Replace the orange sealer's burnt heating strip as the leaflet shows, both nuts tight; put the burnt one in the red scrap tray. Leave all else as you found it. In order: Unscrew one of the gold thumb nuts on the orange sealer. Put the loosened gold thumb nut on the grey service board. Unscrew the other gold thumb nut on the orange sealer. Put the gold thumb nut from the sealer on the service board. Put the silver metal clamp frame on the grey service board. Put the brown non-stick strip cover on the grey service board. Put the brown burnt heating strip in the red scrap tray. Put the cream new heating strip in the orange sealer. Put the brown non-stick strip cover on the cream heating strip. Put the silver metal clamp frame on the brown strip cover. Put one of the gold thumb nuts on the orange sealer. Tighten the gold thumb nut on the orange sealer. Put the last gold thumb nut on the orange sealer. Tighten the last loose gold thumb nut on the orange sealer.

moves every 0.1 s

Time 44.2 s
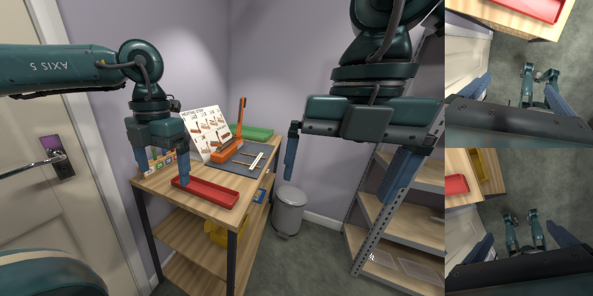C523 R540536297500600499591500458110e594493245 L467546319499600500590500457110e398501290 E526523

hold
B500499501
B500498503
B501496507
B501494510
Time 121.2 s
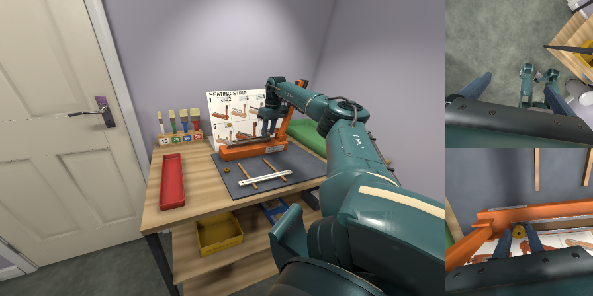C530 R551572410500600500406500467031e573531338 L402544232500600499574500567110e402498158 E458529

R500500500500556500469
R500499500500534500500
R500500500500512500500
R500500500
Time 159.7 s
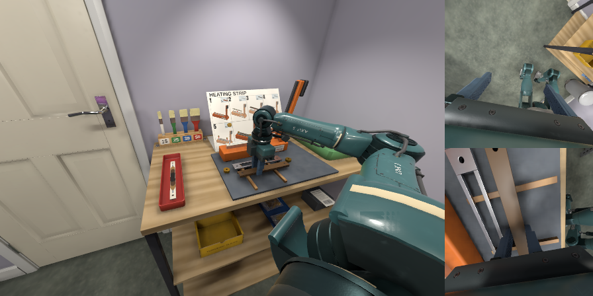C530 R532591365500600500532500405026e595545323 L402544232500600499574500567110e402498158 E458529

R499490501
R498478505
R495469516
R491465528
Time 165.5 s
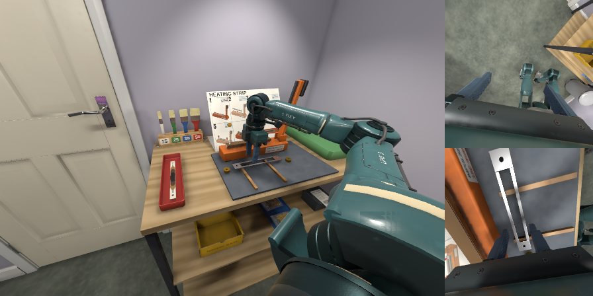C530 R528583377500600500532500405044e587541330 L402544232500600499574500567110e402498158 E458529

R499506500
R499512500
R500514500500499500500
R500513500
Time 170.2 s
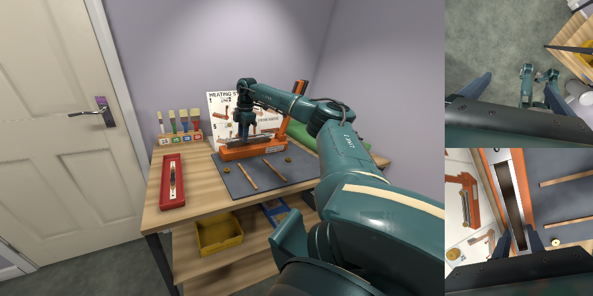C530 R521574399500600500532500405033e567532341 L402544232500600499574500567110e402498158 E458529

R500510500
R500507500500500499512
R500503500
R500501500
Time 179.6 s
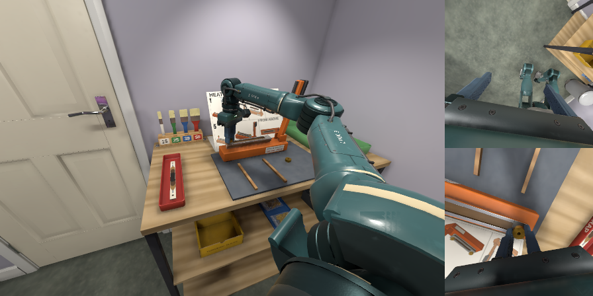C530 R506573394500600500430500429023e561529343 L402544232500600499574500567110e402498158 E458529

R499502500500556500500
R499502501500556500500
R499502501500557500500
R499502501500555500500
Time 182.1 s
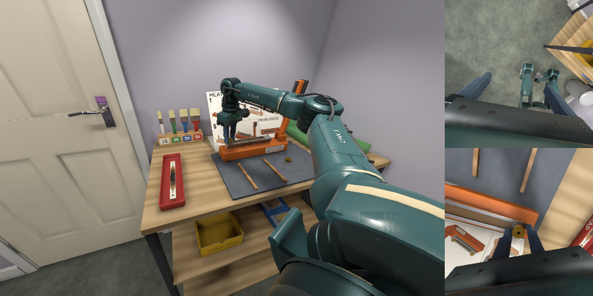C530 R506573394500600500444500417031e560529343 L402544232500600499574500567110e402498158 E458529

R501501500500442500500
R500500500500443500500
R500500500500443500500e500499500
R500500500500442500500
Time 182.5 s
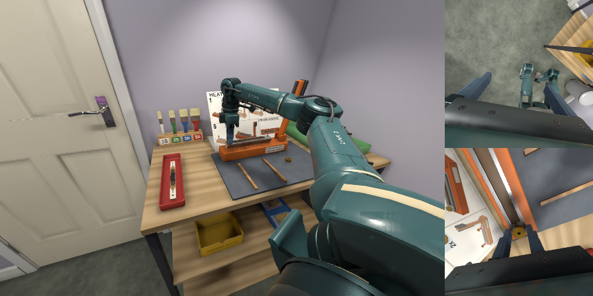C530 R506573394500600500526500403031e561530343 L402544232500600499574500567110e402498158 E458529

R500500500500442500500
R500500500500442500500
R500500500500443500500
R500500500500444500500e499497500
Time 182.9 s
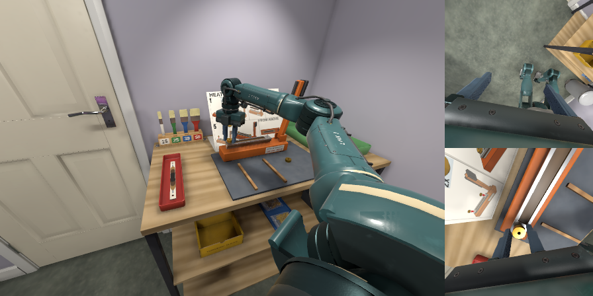C530 R506573394500600500590500456031e561531343 L402544232500600499574500567110e402498158 E458529

R500500500500443500500
R500499500500442500500
R500500500500446500487
R500500500500466500500
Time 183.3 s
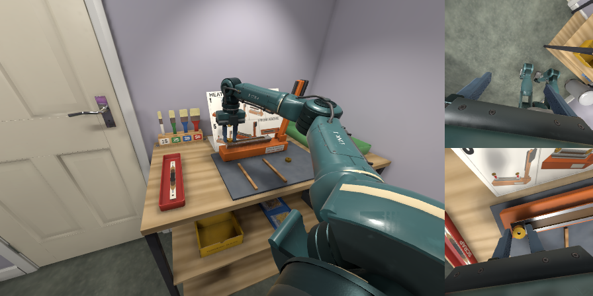C530 R506573394500600500593500537030e560531343 L402544232500600499574500567110e402498158 E458529

hold
hold
R500500500500504500500
R500500500500524500493
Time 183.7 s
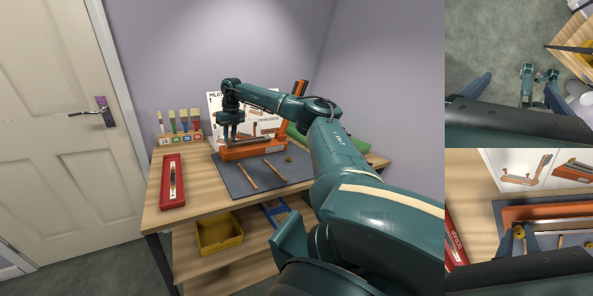C530 R506573394500600500589500546023e560531343 L402544232500600499574500567110e402498158 E458529

R500500500500545500504
R500500500500555500500
R499500500500557500500e500497499
R499500500500558500500
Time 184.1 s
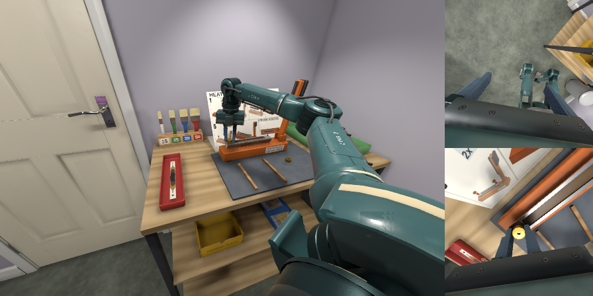C530 R506573394500600500596500473023e560530343 L402544232500600499574500567110e402498158 E458529

R499500500500558500500
R499500500500557500500
R499500500500557500500
R499500500500557500500e500496499
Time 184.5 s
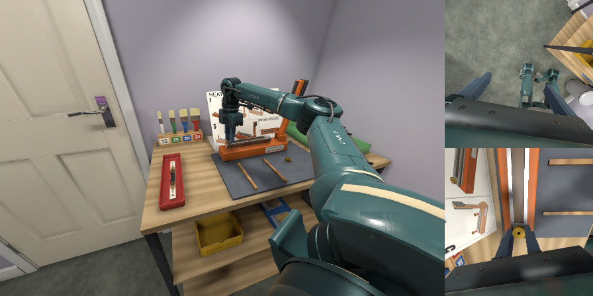C530 R506573394500600500542500409023e560530343 L402543232500600499574501567110e402498158 E458529

R499500500500558500500
R499500500500557500500
R499500500500557500500
R499500500500557500500
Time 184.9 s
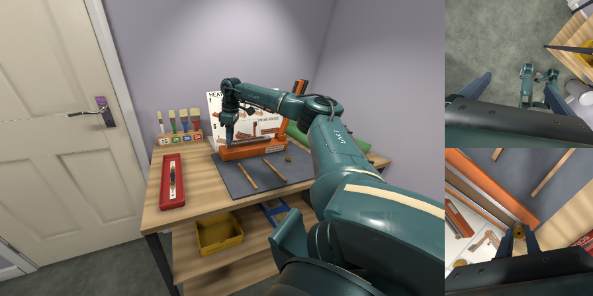C530 R506573394500600500459500409023e560529343 L402544232500600499574501567110e402498158 E458529

R499500500500558500500
R499500500500558500500e500496499
R499500500500557500500
R499500500500557500500
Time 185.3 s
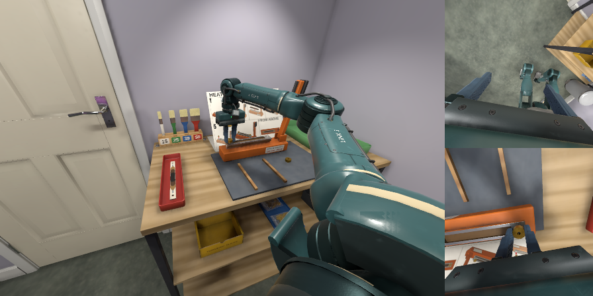C530 R506573394500600500404500471023e560529343 L402544232500600499574500567110e402498158 E458529

R499500500500557500500
R499500500500558500500
R499500500500558500500e500497499
R499500500500558500500
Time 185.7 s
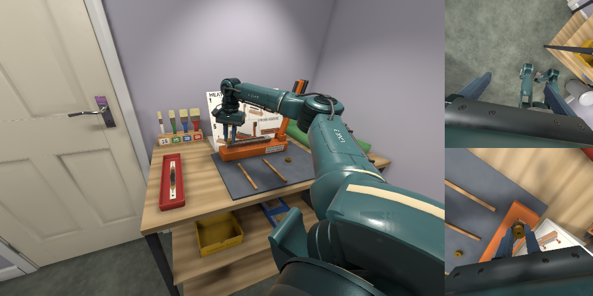C530 R506573394500600500415500553023e560528343 L402544232500600499574500567110e402498158 E458529

R499500500500554500500
R500500500500533500500
hold
R500500500500502500500
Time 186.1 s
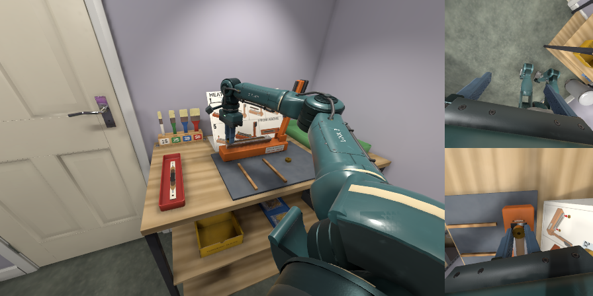C530 R506573394500600500452500588023e560528342 L402544232500600499574500567110e402498158 E458529

hold
hold
R499500500500500500510
R499500500500500500508
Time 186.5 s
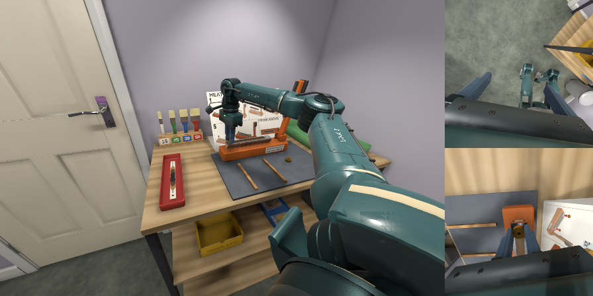C530 R506573394500600500453500588024e560528343 L402544232500600499574500567110e402498158 E458529

hold
hold
R501501500500496500500
R501500500500476500500
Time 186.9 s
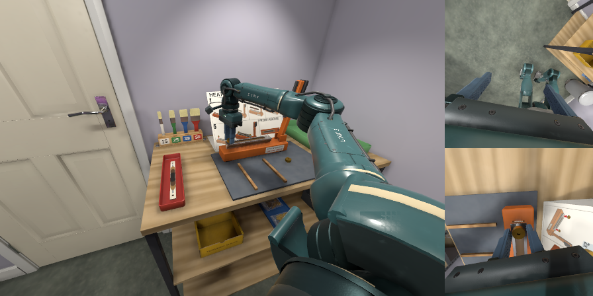C530 R506573394500600500451500587031e560528343 L402544232500600499574500567110e402498158 E458529

R500500500500455500500
R500500500500445500500e501499499
R500500500500443500500
R500499500500443500500
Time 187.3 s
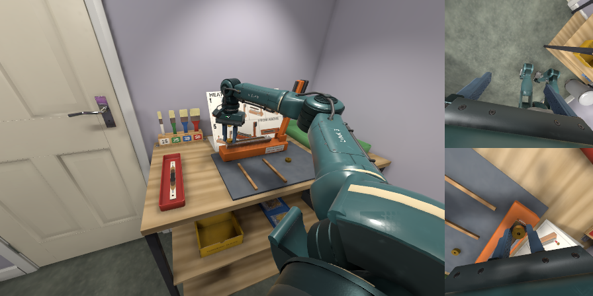C530 R506573394500600500405500530031e560528343 L402544232500600499574500567110e402498158 E458529

R500500500500443500500
R500500501500442500500
R500500500500443500500
R500500500500443500500e501499499
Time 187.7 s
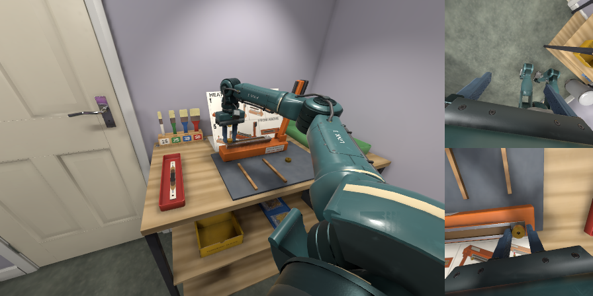C530 R506573394501600500415500448031e560529343 L402544232500600499574500567110e402498158 E458529

R500500500500443501500
R500500500500443501500
R500501500500443500500
R500500500500442500500
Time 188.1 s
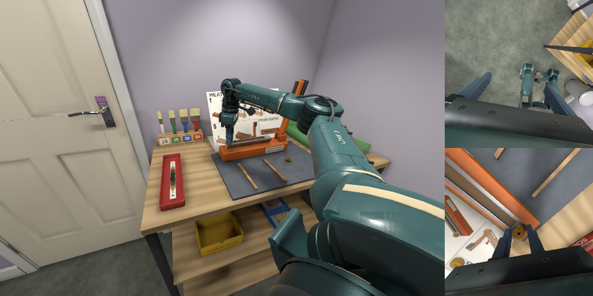C530 R506573394500600500484500401031e561530343 L402544232500600499574500567110e402498158 E458529

R500499500500443500500
R500500500500444500500e499497500
R500500500500442500500
R500500500501442500500
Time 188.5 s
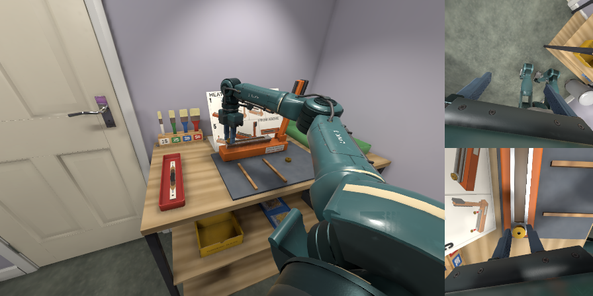C530 R506573394500600500564500423031e560530343 L402544232500600499574500567110e402498158 E458529

R500500500500443500500
R500500500500443500500
R500500500500444500500
R501500500500443500500
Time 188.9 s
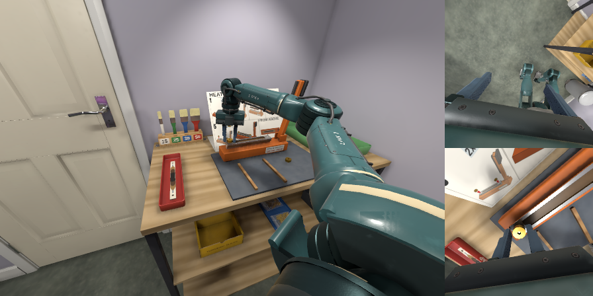C530 R506573394500600500600500497031e561531343 L402544232500600499574500567110e402498158 E458529

R500500500500446500487e499497500
R500501500500467500500
hold
R499499500500498500500
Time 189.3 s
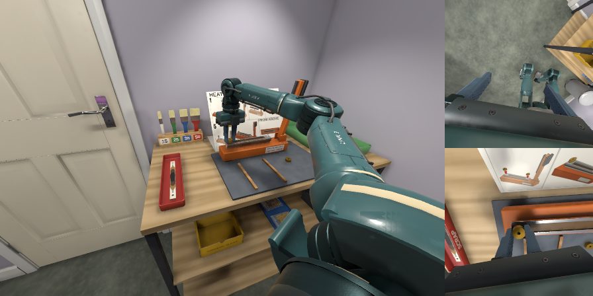C530 R506573394500600500588500547024e561530343 L402544232500600499574500567110e402498158 E458529

R499499500500504500500
R500500500500524500493
R500500500500545500504
R500500500500555500500
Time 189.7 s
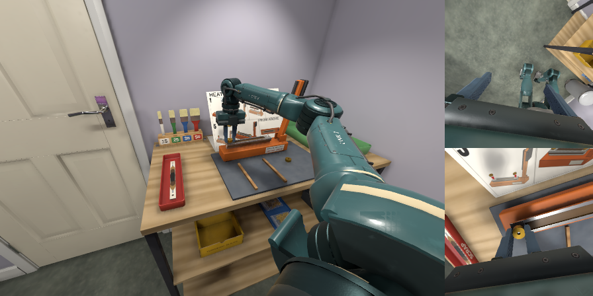C530 R506573394500600500599500515023e561530343 L402544232500600499574500567110e402498158 E458529

R500500500500557500500
R499500500500558500500
R499500500500558500500
R500500500500557500500e501497499
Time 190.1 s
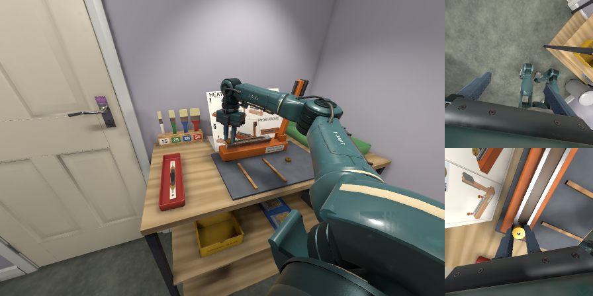C530 R506573394500600500576500435023e561531343 L402544232500600499574501567110e402498158 E458529

R500500500500557500500
R500500500500558500500
R500500500500557500500
R499500500500557500500e500498499
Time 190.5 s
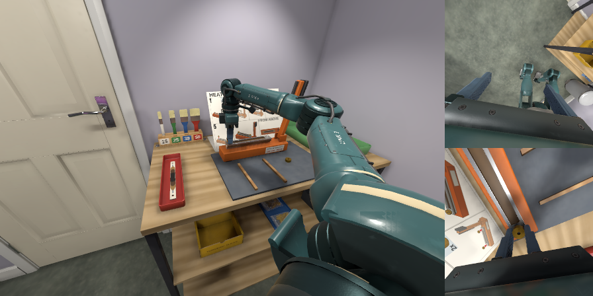C530 R506573394500600500500500400023e561530343 L402544232500600499574500567110e402498158 E458529

R499500500500557500500
R499500500500557500500
R500500500500558500500
R500500500500557500500e500496499
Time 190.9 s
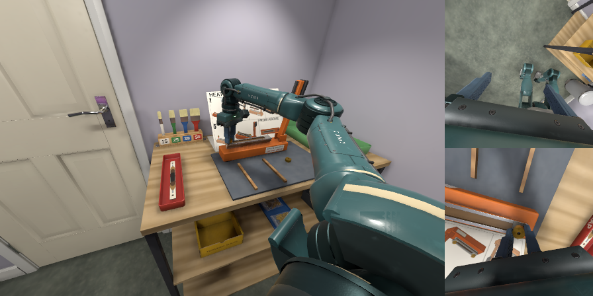C530 R506573394500600500425500434023e560530343 L402544232500600499574500567110e402498158 E458529

R500500500500558500500
R499500500500557500500
R499500500500557500500
R499500500500556500500
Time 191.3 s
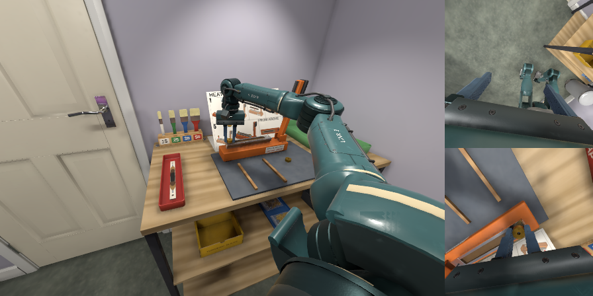C530 R506573394500600500401500513023e560529343 L402544232500600499574501567110e402498158 E458529

R499500500500558500500e500497499
R499500500500558500500
R499500500500552500500
R499500500500534500500
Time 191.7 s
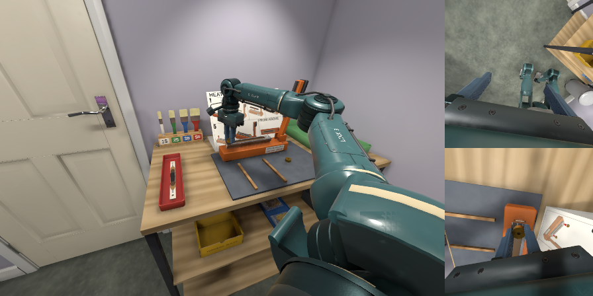C530 R506573394500600500443500582023e560528343 L402544232500600499574501567110e402498158 E458529

hold
hold
hold
R499500500500500500510
